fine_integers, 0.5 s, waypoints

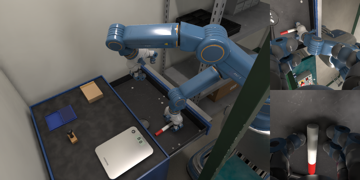R 306 382 23, 3 2 -100, -100 -4 -4, 31, tips 0 -27 116, 15 27 118, -16 26 118. L 410 472 392, -3 -54 -84, 1 -84 54, 49, tips 0 37 108, 15 -35 110, -16 -35 110. Camera -116 837 902, 61 -35 -71, -54 -84 -6
30628,38227,2286,-22427,21497,-221,3078,0,-2701,11622,1510,2698,11758,-1554,2576,11784,40977,47190,39167,25740,36,-387,4931,0,3701,10845,1549,-3484,11010,-1566,-3496,11019

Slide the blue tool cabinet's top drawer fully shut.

30710,37322,7946,-22135,21227,193,3037,0,-2692,11626,1510,2606,11747,-1546,2592,11781,40998,47211,39152,25753,32,-396,5005,0,3744,10855,1548,-3515,11020,-1565,-3527,11028
